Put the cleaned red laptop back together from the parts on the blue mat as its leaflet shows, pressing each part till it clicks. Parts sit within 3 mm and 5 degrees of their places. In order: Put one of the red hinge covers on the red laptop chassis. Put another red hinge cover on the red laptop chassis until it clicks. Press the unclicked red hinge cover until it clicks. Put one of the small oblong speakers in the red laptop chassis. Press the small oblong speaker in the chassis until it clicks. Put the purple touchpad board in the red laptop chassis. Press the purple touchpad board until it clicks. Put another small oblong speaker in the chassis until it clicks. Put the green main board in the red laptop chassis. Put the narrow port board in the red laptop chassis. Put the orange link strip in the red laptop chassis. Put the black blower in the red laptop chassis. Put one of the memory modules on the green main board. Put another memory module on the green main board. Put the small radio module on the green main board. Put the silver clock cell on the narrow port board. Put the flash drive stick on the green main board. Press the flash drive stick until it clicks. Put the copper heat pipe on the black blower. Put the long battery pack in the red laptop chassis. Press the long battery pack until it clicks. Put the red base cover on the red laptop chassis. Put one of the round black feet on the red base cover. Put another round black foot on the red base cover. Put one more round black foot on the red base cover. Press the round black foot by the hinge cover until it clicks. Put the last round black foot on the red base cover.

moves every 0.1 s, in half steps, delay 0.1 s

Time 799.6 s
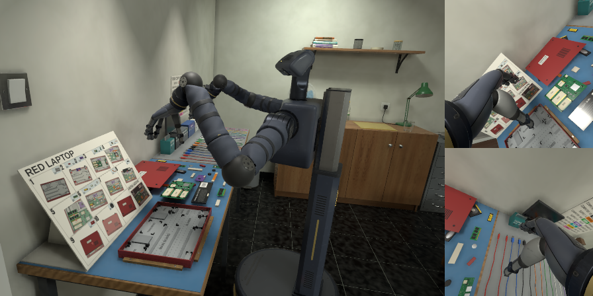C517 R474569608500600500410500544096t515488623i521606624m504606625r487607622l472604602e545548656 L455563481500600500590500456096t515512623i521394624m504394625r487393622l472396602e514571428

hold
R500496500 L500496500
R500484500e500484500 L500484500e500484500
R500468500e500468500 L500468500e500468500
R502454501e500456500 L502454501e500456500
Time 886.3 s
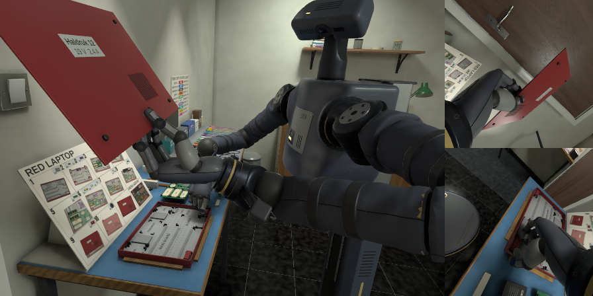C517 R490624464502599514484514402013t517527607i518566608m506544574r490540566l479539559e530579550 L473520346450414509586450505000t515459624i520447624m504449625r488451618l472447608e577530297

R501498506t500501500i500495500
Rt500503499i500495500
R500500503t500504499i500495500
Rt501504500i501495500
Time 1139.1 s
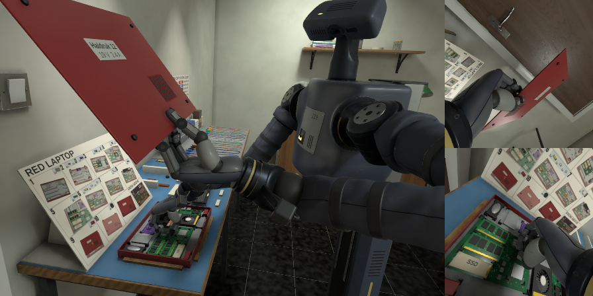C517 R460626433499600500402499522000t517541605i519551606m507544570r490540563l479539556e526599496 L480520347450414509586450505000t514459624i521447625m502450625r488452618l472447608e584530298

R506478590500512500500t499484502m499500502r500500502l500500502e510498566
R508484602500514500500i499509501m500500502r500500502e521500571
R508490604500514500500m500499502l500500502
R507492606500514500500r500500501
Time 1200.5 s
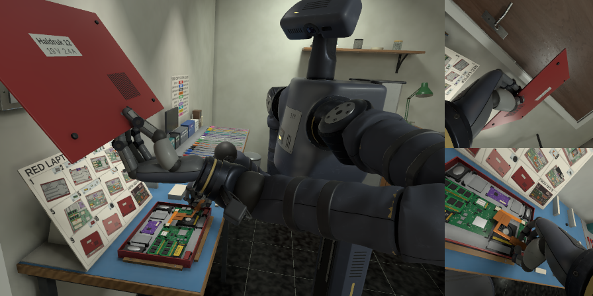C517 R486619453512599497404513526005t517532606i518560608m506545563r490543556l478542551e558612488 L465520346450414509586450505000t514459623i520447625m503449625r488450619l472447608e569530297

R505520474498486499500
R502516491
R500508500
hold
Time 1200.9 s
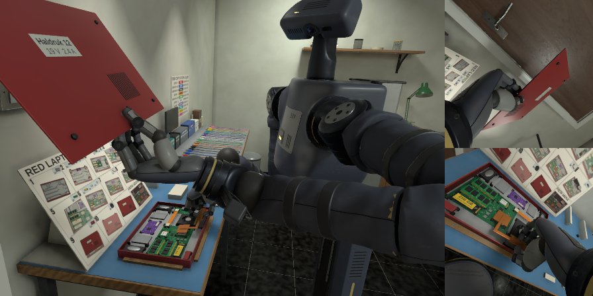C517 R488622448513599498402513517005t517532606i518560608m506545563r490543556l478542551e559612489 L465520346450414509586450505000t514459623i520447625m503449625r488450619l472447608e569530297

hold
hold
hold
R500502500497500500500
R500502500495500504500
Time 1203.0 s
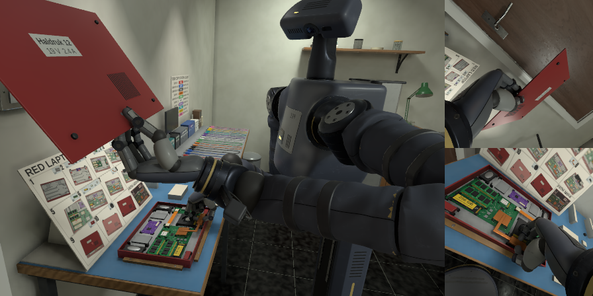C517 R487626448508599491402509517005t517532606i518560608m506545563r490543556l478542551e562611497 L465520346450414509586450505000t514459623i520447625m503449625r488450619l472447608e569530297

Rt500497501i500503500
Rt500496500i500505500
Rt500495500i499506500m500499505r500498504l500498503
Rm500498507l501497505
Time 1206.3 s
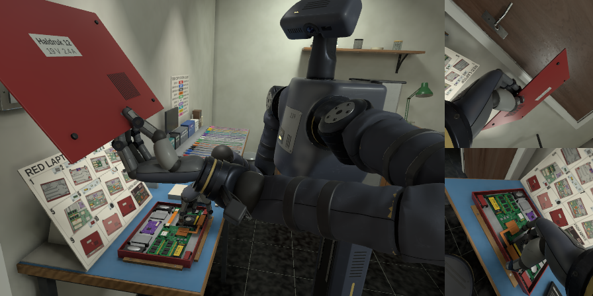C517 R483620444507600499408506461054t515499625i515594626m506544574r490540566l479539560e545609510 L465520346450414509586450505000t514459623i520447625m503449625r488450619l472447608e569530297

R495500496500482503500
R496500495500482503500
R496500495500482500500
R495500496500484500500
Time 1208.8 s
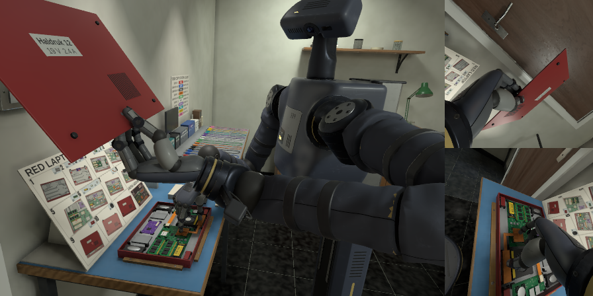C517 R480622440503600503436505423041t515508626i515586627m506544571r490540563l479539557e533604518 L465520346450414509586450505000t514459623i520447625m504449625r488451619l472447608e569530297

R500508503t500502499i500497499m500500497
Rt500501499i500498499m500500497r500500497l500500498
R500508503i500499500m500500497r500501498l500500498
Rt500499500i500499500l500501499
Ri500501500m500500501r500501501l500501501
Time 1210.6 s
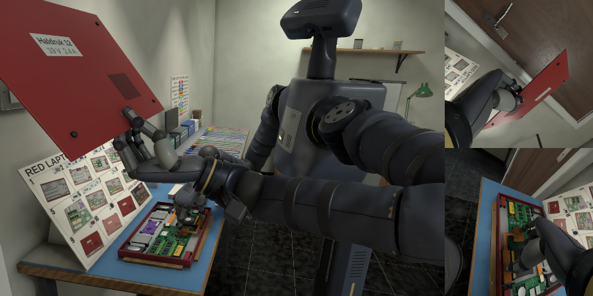C517 R480622440503600503436505423058t515496624i515595626m506544574r490540566l479540559e534604518 L465520346450414509586450505000t514459623i521447625m501449625r488451619l472447608e569530297

Rt500503501i499500499
hold
hold
R500502500
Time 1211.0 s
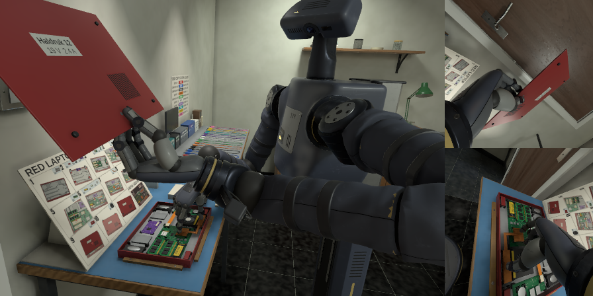C517 R480622440503600504436505423055t515499624i514595625m506544574r490540566l479540559e534604518 L465520346450414509586450505000t514459624i521447625m501449625r489451619l472447608e569530297

Ri501500501
hold
Rt501501500i501499501
Lm504514492r500503498
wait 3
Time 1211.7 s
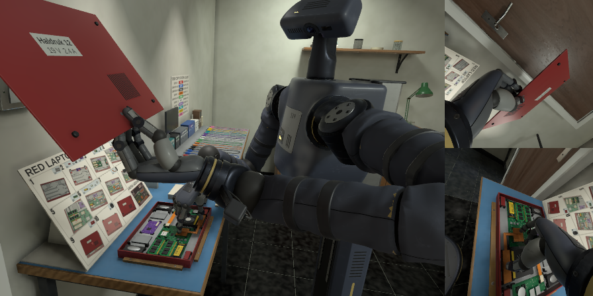C517 R480622440503600503436505423055t515499624i515594626m506544574r490540566l479540559e534604518 L465520346450414509586450505000t514459624i521447625m503449625r488451619l472447608e569530297

hold
Ri501500499
hold
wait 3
Rt501502500
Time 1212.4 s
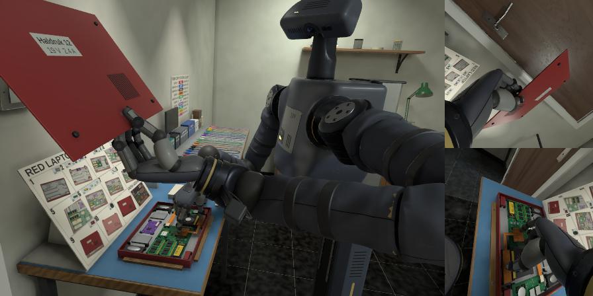C517 R480622440504600504436505423055t515499624i515595625m506544574r490540566l479540559e534604518 L465520346450414509586450505000t514459624i521447625m503449625r488451619l472447608e569530297

Ri499499501
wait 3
R499502502501502498500
Rt500501501
R499502502500502500500t500500501
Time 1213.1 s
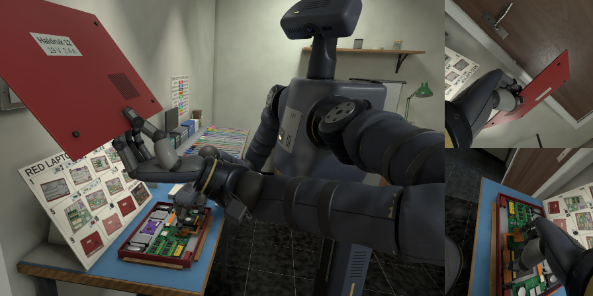C517 R480622440504600504436505424054t516500624i515594626m506544574r490540566l479540559e533604518 L465520346450414509586450505000t514459624i521447625m503449625r488451619l472447608e569530297

hold
hold
R500500500t499500500
Lt503462478m502513493
Rt499499499
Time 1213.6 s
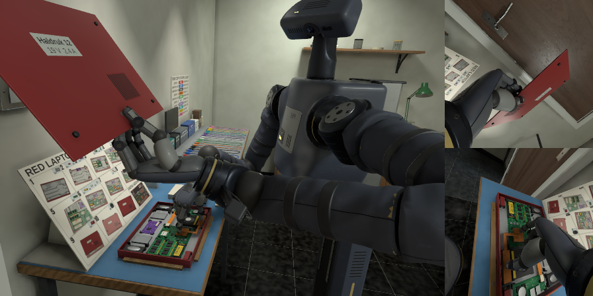C517 R480622440504600504435505424053t515500625i515594626m506544574r490540566l479540559e534604517 L465520346450414509586450505000t514459624i521447625m503449625r488451619l472447608e569530297

hold
Lt502462477m500512494
Ri501501500
hold
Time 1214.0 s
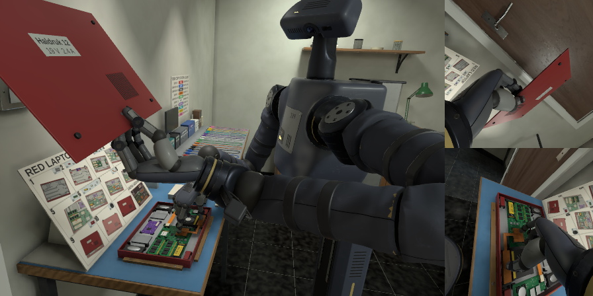C517 R480622440504600504435505424054t515499624i515594626m506544574r490540566l479540559e534604517 L465520346450414509586450505000t516459624i522447625m508449625r488451619l472447608e569530297

Lm496510495r501504498
R502502501i500501499
R502504501 Lm498512494
R502506501 Lm501513492
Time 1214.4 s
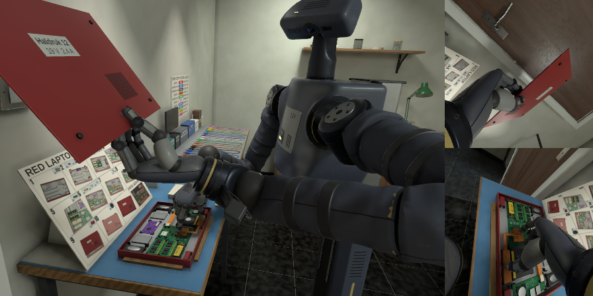C517 R480622440504600503435505424055t515499624i515595625m506544574r490540566l479540559e534604518 L465520346450414509586450505000t515459624i522447625m504449625r488451619l472447608e569530297

R500508503
R500510503t501500500 Lm499512493
R500512503i500499501 Lm503513493
R502516501
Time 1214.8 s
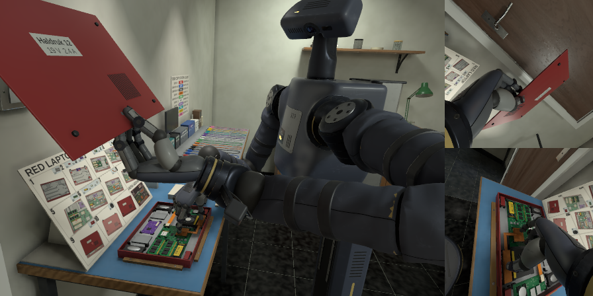C517 R480622440504600503435505424055t515499624i515595625m506544574r490540566l479540559e534604518 L465520346450414509586450505000t515459624i521447625m502450624r489452618l472447608e569530297

R503518502t501501501
R502520504
R502522504
R502522504
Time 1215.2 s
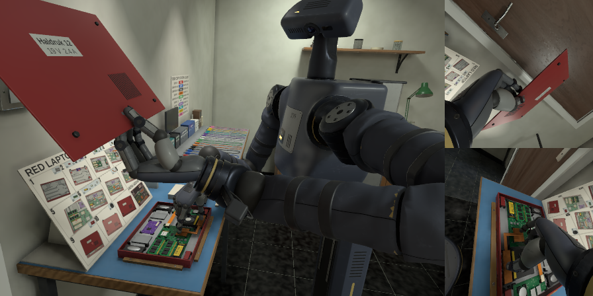C517 R480622440503600503435504424055t514498624i515594626m506544574r490540566l479540559e534604518 L466520346450414509586450505000t515459624i521447625m502450625r489452618l472447608e569530297

R502524504
hold
Rt502502500
hold
Lm503513492
R502522504t502503501
R502510504
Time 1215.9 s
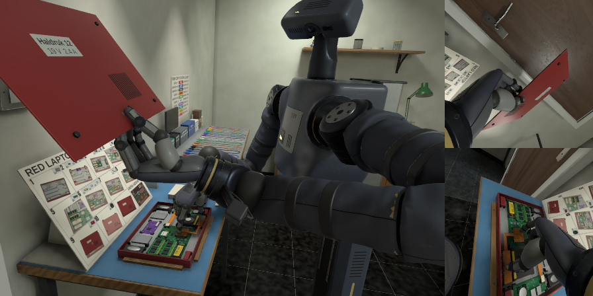C517 R480622440503600503435504424055t515498624i515594626m506544574r490540566l479540559e534604518 L466520346450414509587450505000t515459624i521447625m504450625r489452619l472447608e569530297

R500498503 Lm500511494
R497482500t502502500i501499500 Lm499510495
R498470499
R501470498t499499500
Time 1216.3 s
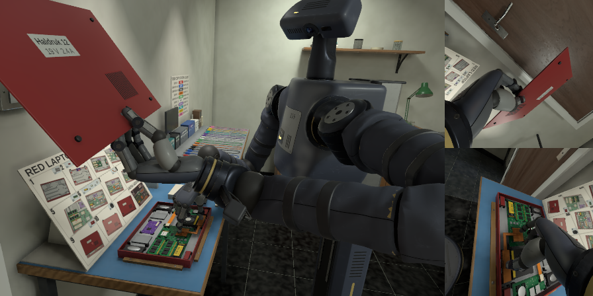C517 R479621440504600504435506424053t516501625i515594626m506544574r490540566l479540559e533604517 L465520346450414509586450505000t516459624i522448624m508449625r489452619l472447608e569530297

R500480500t499498500i499500500
R500490500
Lm499512494
hold
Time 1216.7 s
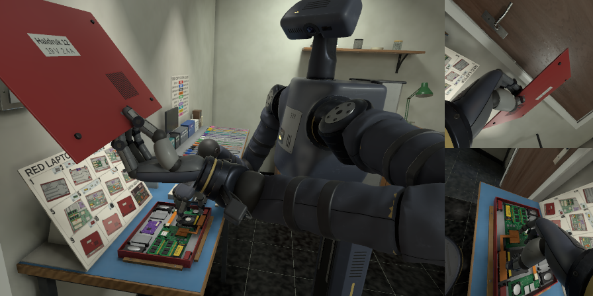C517 R480616440504600504435505424054t516500625i515594625m506544574r490540566l479540559e531604517 L465520346450414509586450505000t515459624i522447625m505449625r489452619l472447608e569530297

Lm501513493
Lm504514492
hold
Lm501512493
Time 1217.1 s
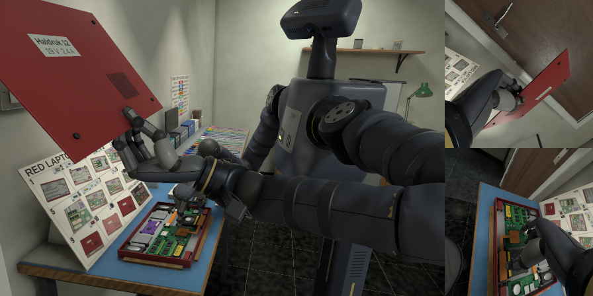C517 R480616440504600504435505424054t516500625i515594625m506544574r490540566l479540559e531604517 L465520346450414509586450505000t515459624i521447625m504450625r489452619l472447608e569530297

R500490500e501492498 L500490500e500492500
R500476500e501476498 L500476500m502513492e500476500
R500462500e500462500 L502460501e500462500
R502452501e496458499 L502450501e500456500
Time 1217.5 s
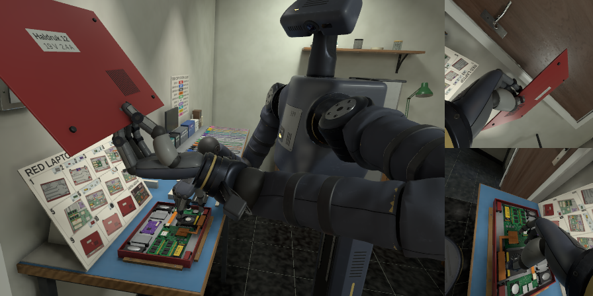C517 R479613440504600504435505424054t516500625i515594625m506544574r490540566l479540559e531599516 L465516346450414509586450505000t515459624i521447625m504450625r489452618l472447608e569526297

R502450501e494458498 L502448501m499510494e503456500
R500454500e497460498 L500454500e502458501
R500458500e500460500 L500458500e500460500
R500460500e500460500 L500460500m502513493e500460500
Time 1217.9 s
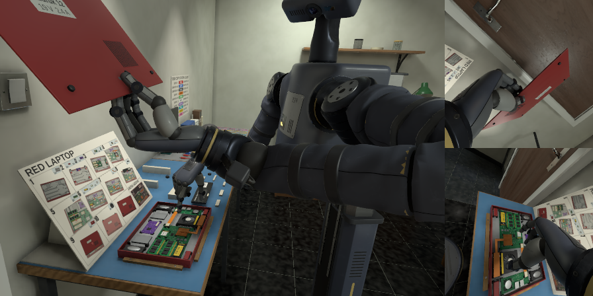C517 R480602440504600504435505424054t516500625i515594625m506544574r490540566l479540559e530590516 L465505346450414509586450505000t515459624i521447625m503450625r489452619l472447608e569516297

R500462503e502460501 L500460500e500462500
R502468501e504462501 L499466502e497464500
R502480501e508466503 L500478503e496470499
R500494500 Lm501512493
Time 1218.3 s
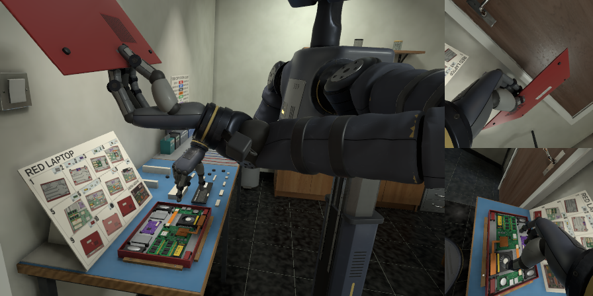C517 R480595440504600504435505424054t516500625i515594625m506544574r490540566l479540559e530584516 L465498346450414509586450505000t515459624i521447625m504450625r489452619l472447608e569510297

hold
hold
Lm503514492
hold
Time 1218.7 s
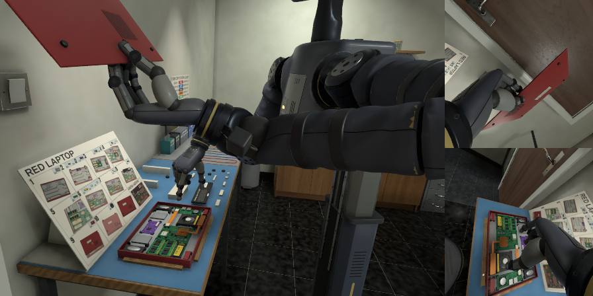C517 R480594440504600504435505424054t516500625i515594625m506544574r490540566l479540559e531581516 L465497346450414509586450505000t515459624i521447625m502450625r489452618l472447608e569508297

Ri501501500
Rt499497500i502504500m499500510 Lm501512494
Rt499493499i505508500m499508530 L500498500
Rt500490499i507509499m499536546
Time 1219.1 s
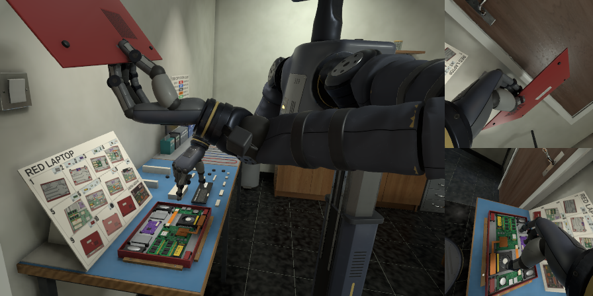C517 R480594440504600504435505424057t515498625i516597626m506543581r490540566l479540559e531581516 L465497346450414509586450505000t515459624i521447625m504450625r489452619l472447608e569508297

Rt500491498i507507498m501559538 Lm502513493
Ri503503499m501552519
Ri502504499m501529503
Rm500510500
